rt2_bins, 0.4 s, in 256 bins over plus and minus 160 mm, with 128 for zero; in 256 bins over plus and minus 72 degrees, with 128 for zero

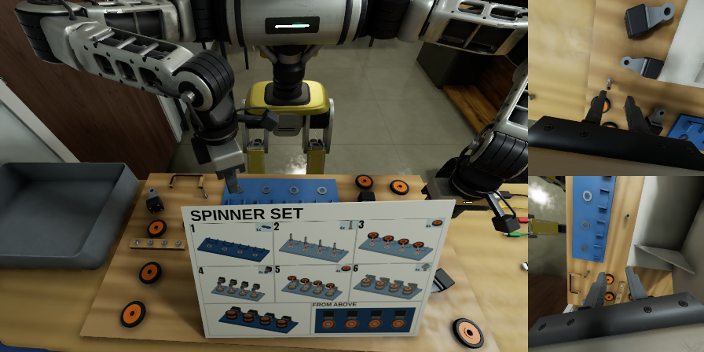R 415 -122 220, 0 0 -100, 91 41 0, 34. L 417 332 85, 0 0 -100, -1 -100 0, 34. Base. Camera 701 -24 593, -62 -6 -78, -5 100 -4

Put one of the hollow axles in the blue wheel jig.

0 88 77 68 129 128 75 176 133 139 126 128 128 128 176 128 128 128
